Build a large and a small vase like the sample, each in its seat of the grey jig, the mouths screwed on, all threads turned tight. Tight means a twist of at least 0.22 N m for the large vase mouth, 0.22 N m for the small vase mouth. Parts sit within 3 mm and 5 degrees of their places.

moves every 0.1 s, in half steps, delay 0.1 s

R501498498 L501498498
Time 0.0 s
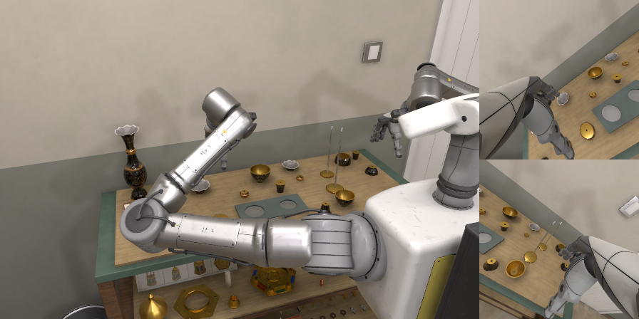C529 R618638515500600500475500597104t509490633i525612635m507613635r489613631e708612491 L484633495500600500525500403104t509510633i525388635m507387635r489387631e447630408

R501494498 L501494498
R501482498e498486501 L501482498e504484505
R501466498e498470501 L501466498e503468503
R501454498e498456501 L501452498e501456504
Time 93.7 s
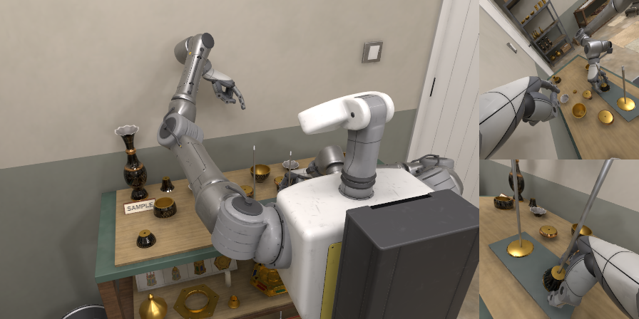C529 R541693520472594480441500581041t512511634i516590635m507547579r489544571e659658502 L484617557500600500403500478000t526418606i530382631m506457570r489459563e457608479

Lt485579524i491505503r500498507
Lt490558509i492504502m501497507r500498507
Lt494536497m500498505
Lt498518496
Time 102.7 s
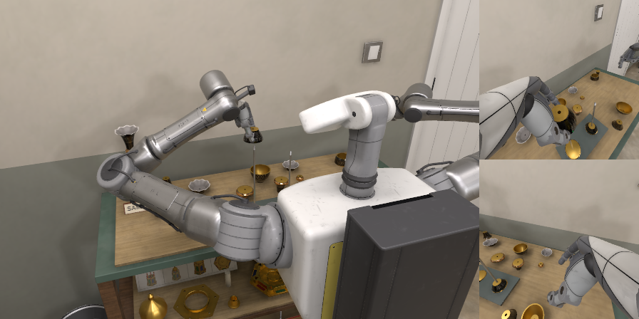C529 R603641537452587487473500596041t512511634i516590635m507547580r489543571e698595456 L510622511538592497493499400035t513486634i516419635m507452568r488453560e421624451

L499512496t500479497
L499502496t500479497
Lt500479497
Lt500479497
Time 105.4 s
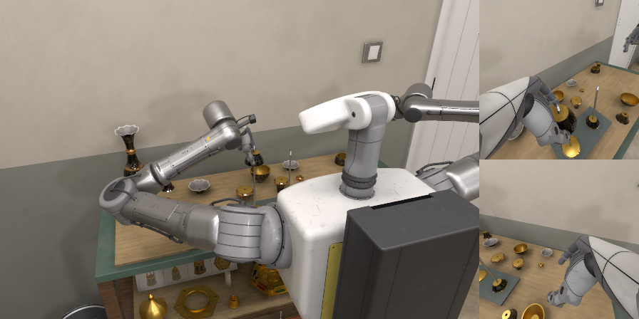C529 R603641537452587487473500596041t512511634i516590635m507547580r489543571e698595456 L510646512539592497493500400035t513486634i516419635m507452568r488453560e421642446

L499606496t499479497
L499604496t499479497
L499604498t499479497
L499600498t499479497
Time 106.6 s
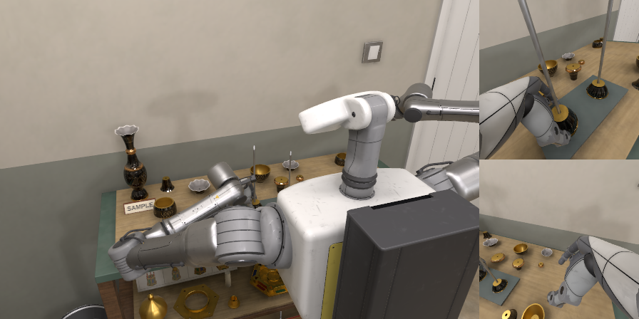C529 R603641537452587487473500596041t512511634i516590635m507547580r489543571e698595456 L510693512539592497493500400037t512488634i517418636m507452568r488453560e425673430

L499500498
Lt500503500i500497500
Lt499506500i499491500m500501504r500501503
Lt499508500i500487500m500501506r501503507
Lt499505500i500491500m500500506r501503507
Lt500501500m500500507r500502507
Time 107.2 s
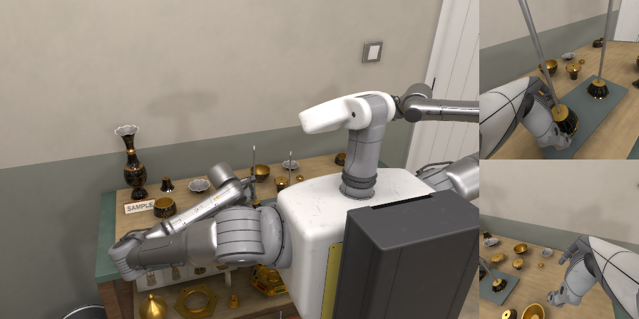C529 R603641537452587487473500596041t512511634i516590635m507547580r489543571e698595456 L510693512539592497493500400048t511494634i516408636m507453571r489455563e425674430

L498496499t500502500i500496500m500500506
L491480498t499505500i500493500m500501505r500500503
L483460498t499508500i500490500
L475442499t499510500i500490500m500500501
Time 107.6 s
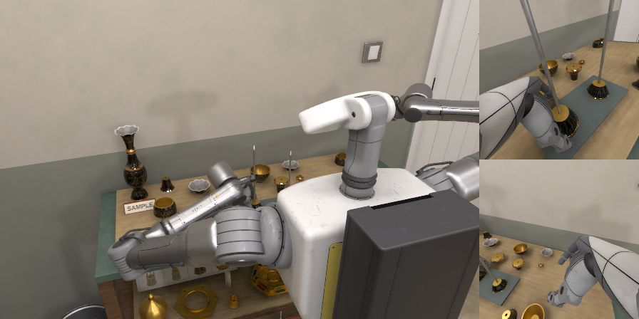C529 R603641537452587487473500596041t512511634i516590635m507547580r489543571e698595456 L509691512539592497493500400055t511498634i516401636m507453579r489457570e424673430

L469430502t499506500
L466424511499504498500
L464428529499508496500
L472450557498514494500
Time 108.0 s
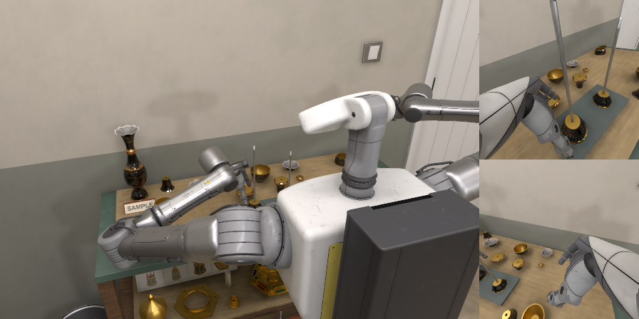C529 R603641537452587487473500596041t512511634i516590635m507547580r489543571e698595456 L503678513539592497492500400069t509507634i516391635m507453580r489456571e419662432

L484474585500520494500
L496490599500522494500
L504498598500518494500
L510500597501506496500
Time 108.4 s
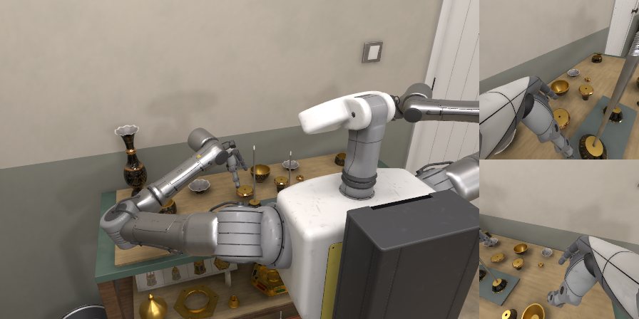C529 R603641537452587487473500596041t512511634i516590635m507547580r489543571e698595456 L499671530542590490478499402069t509507634i516391635m507453580r489456571e422654442

L514498596501494496500
L518496595501484496500
L521498592501478496500
L527504582501478498500
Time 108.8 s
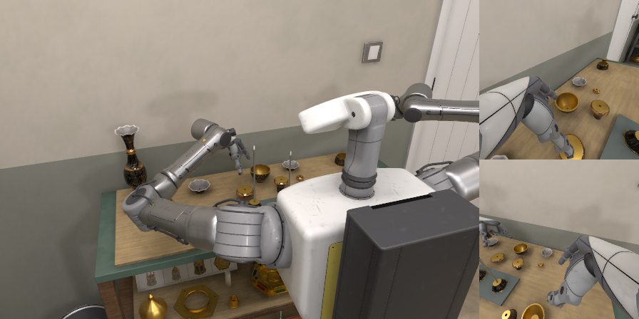C529 R603641537452587487473500596041t512511634i516590635m507547580r489543571e698595456 L502670551546588489479499402069t509507634i516391635m507453580r489456571e432652457

L529512567501480498500
L528524540
L524530518504494499500
L514522505
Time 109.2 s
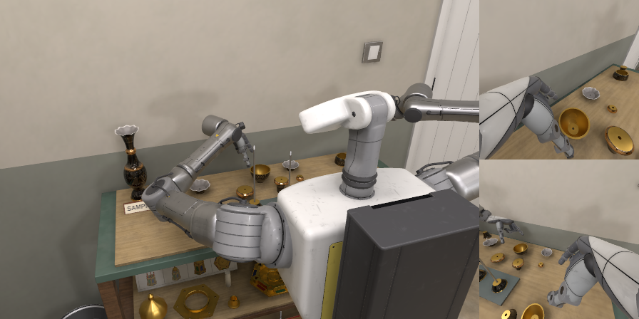C529 R603641537452587487473500596041t512511634i516590635m507547580r489543571e698595456 L508673566549587494491499400069t509507634i516391635m507453580r489456571e443653466

hold
hold
hold
hold
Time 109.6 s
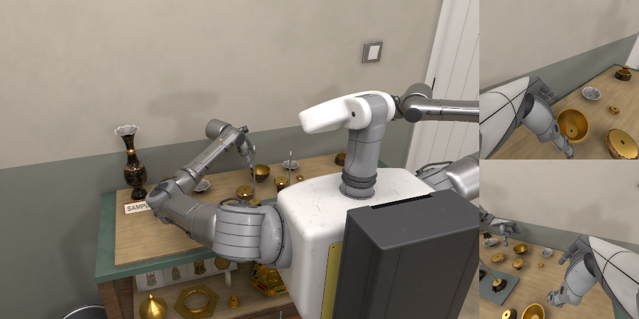C529 R603641537452587487473500596041t512511634i516590635m507547580r489543571e698595456 L510675567550587496492500400069t509507634i516391635m507453580r489456571e444655466

L510516497
L520534497
L526542495
L526540495
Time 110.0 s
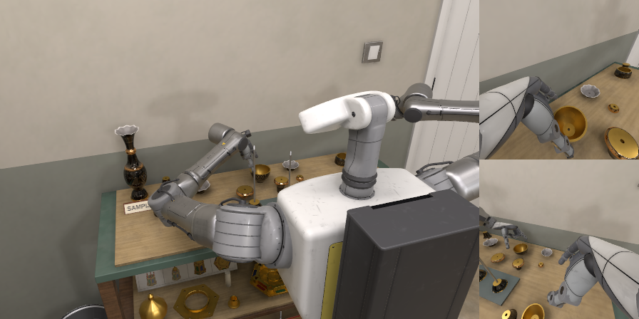C529 R603641537452587487473500596041t512511634i516590635m507547580r489543571e698595456 L513681567550587496492500400069t509507634i516391635m507453580r489456571e446657466

L519532495
L513522496i500502500
L505510496t501496500i500506500
L501504498
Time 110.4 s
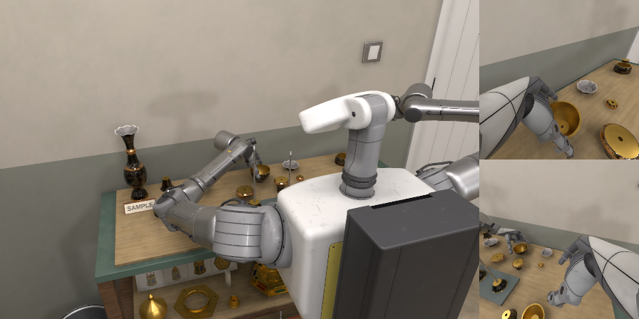C529 R603641537452587487473500596041t512511634i516590635m507547580r489543571e698595456 L517687566550587496492500400068t509507634i516393635m507453580r489456571e449662466

Li500505500
Lt501497500i500505500
Lt501497500i500505500
Lt501497500i500505500
Lt501497500i499500500
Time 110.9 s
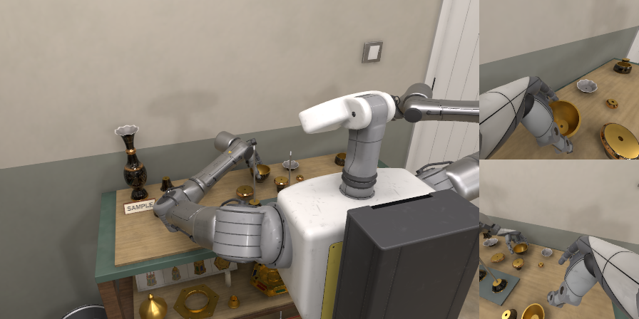C529 R603641537452587487473500596041t512511634i516590635m507547580r489543571e698595456 L517687566550587496492500400058t510501634i516401635m507453580r489456571e449663465

Lt499500500i500502500
Lt500487501i501515501m500500498r500500499
Lt501473500i502530498m500500496r500500497
Lt502462497i503538495
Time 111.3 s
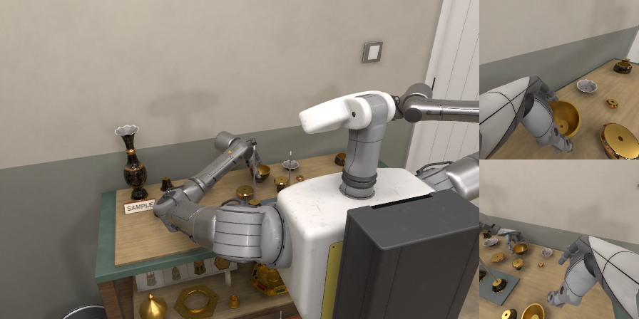C529 R603641537452587487473500596041t512511634i516590635m507547580r489543571e698595456 L517687566550587496492500400056t510500634i516403635m507453580r489456571e449663465

Lt502461497i503536495m500500497r500500497
Lt502461496i503536494m500500497r500500497
Lt502462496m500500497r500500497
Lt502462496m500500497r500500497
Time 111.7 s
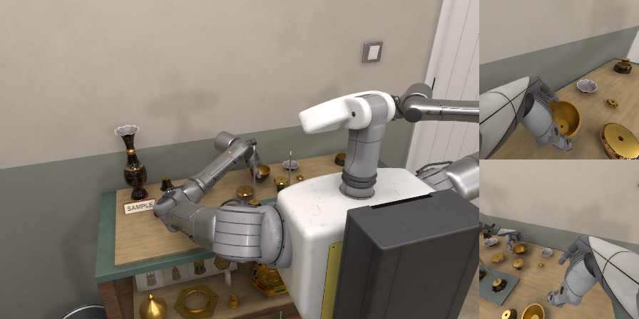C529 R603641537452587487473500596041t512511634i516590635m507547580r489543571e698595456 L517688566550587496492500400053t511498634i517405636m507453575r489456567e449663465

L499496498t502462496m500500497r500499497
Lt502462496m500500497r500499497
Lt502462496m500500497r500499497
L499496496t502462496m500499497r500499498
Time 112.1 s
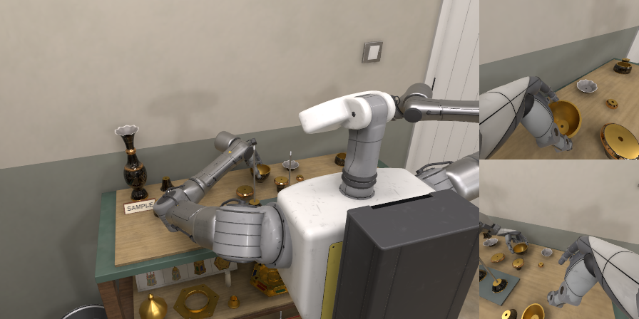C529 R603641537452587487473500596041t512511634i516590635m507547580r489543571e698595456 L517687567550587496492500400053t511498634i517405636m507453571r489455563e449662466

Lt502462496
L499488496t502462496r500498499
L499470498t502462496
L498446499t502462497e493466512
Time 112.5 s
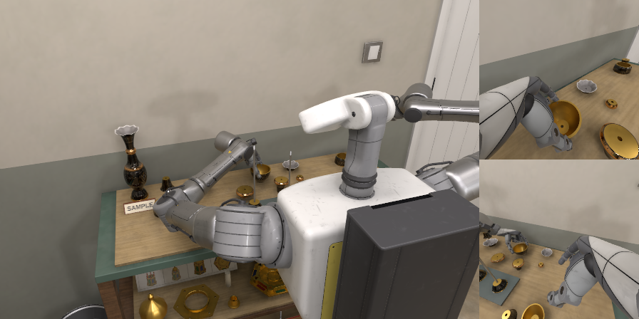C529 R603641537452587487473500596041t512511634i516590635m507547580r489543571e698595456 L517687566550587496492500400053t511498634i517405636m507452568r489454561e449662466

L493426496t502462497
L487410491t502462496
L483400482500502500500t503461496
L480396472t503461496
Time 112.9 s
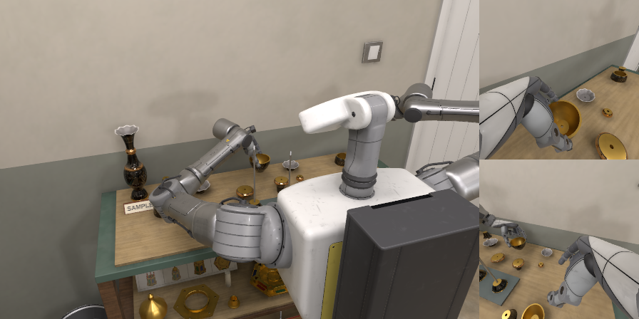C529 R603641537452587486473500596041t512511634i516590635m507547580r489543571e698595456 L516672566550587497493500400054t511498634i517406636m507452568r489453560e446654467

L481398462500504500500t503461497
L483400453t503461497
L485404446498504499500t503461497
L488408441t503461496
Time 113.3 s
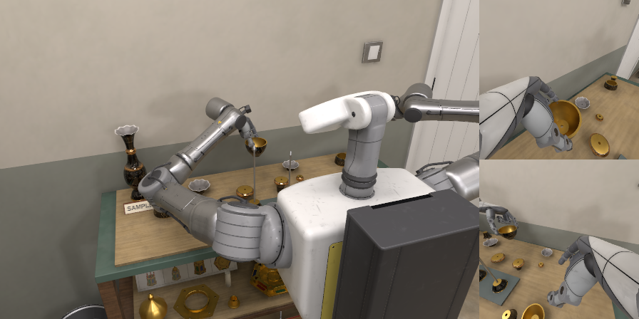C529 R603641537452587486473500596041t512511634i516590635m507547580r489543571e698595456 L512651559549587496491501400054t511498634i517406636m507452568r489453560e440644466

L489410437t503461496
L490412432t503461496
L492416427t503461497e469454477
L493418423500500500500t503461497
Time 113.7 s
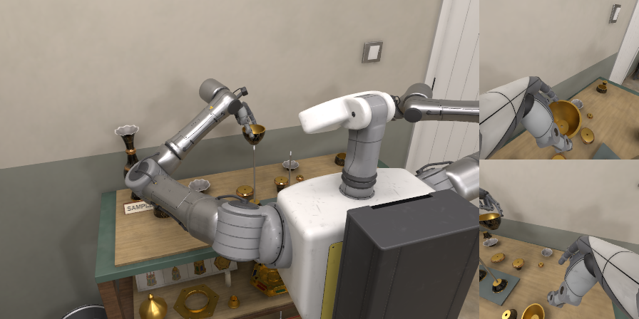C529 R603641537452587486473500596041t512511634i516590635m507547580r489543571e698595456 L510632545550587495490500400054t511498634i517406636m507452568r489453560e433635463

L494422419500498500500t503461497
L497430414498498501500t503461496
L498440409t503461496
L499460413498500499500t503461497
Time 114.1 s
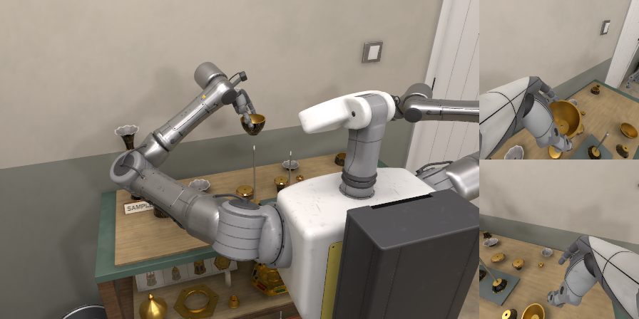C529 R603641537452587486473500596041t512511634i516590635m507547580r489543571e698595456 L509615528550587497492501400054t511499634i517406636m507452568r489453560e427625457

L501488421t503461497
L501512442498500501500t504461497
L500528469t504461497
L499526488t504461497
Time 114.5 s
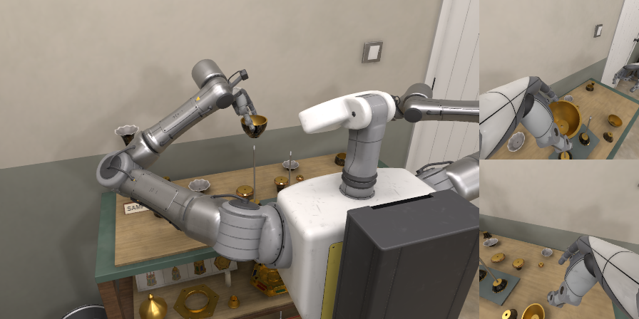C529 R603641537452587487473500596041t512511634i516590635m507547580r489543571e698595456 L510612512550587497493501400054t511499634i517406636m507452568r489453560e421622450

L499512496t504461497
Lt504461497
Lt504461497
L499498496t504461497
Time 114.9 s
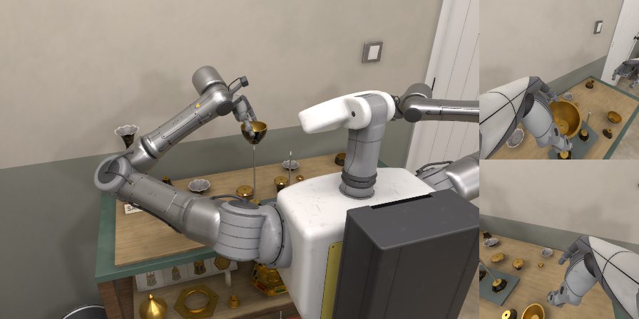C529 R603641537452587487473500596041t512511634i516590635m507547580r489543571e698595456 L510615511550587496493500400054t511499634i517406636m507452568r489453560e420624449

Lt504461497
Lt504461497
L499500498t504461497
Lt504461497
Lt504461497
Lt504461497
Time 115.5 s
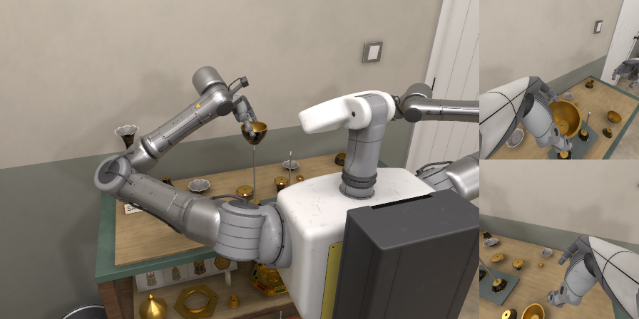C529 R603641537452587487473500596041t512511634i516590635m507547580r489543571e698595456 L510616511550587496493500400054t511499634i517406636m507452568r489453560e420624449

Lt504461497
L497500497t504461497
L498508499t504461497
L498516499t504461497
L498518499t504461497
L499516498t505461497
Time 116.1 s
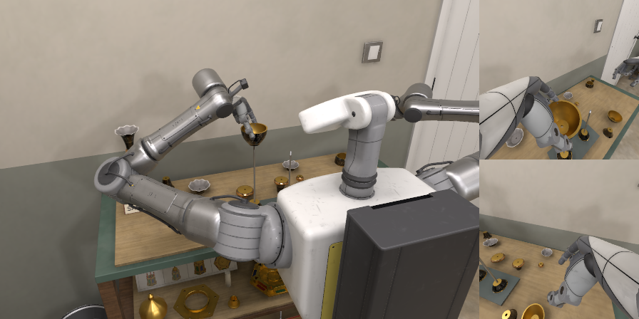C529 R603641537452587487473500596041t512511634i516590635m507547580r489543571e698595456 L509618511550587496493500400054t511499634i517406636m507452568r489453560e420626449

L499510498t505461497
Lt505461497
Lt505461497
Lt505461497
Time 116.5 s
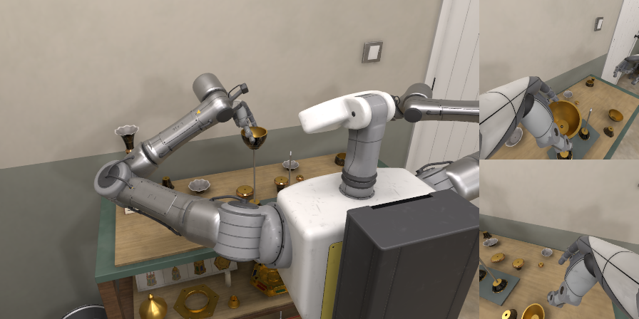C529 R603641537452587487473500596041t512511634i516590635m507547580r489543571e698595456 L510620512550587496493500400054t511499634i517406636m507452568r489453560e420628448

L499502496t505461497
L499526496t505461497
L497556497t505461497
L498582499t505461497
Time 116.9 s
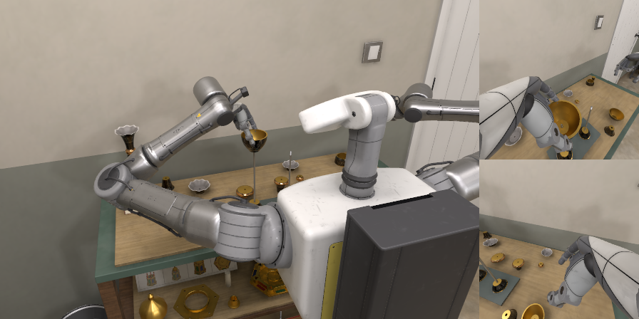C529 R603641537452587487473500596041t512511634i516590635m507547580r489543571e698595456 L510625512549587496493500400054t511499634i517406636m507452568r489453560e419629448

L499598498t505461497
L499606496t505460497
L499608496t505460497i501535495
L499608496t505461497
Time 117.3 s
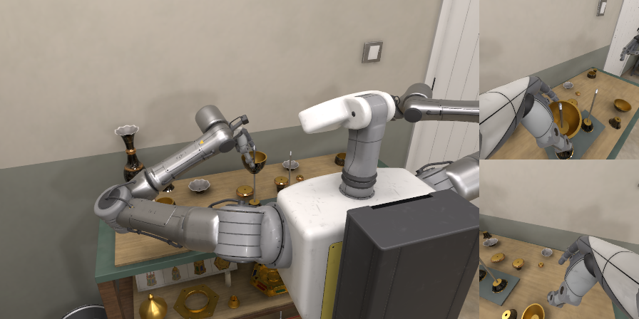C529 R603641537452587487473500596041t512511634i516590635m507547580r489543571e698595456 L509646512550587496493500400054t511498634i517406636m507452568r489453560e418644442

L499606496t505461497
L499592498t505461497
L499578498t505461496i504535495
L499554496t505461496
